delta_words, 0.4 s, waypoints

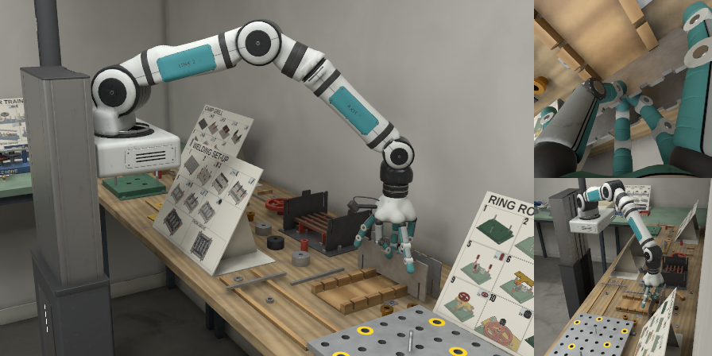R 307 568 1352, 0 100 0, 85 0 52, 0, tips 0 -6 145, 91 -29 144, 5 7 147, -6 7 147, -97 -32 142. Base. Camera 654, 0 27 96, 100 -1 0

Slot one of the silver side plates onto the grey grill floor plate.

R left 6 up 99 away 8 open 31t500531474i499500500m481473473r519475476l497499498 B500500500
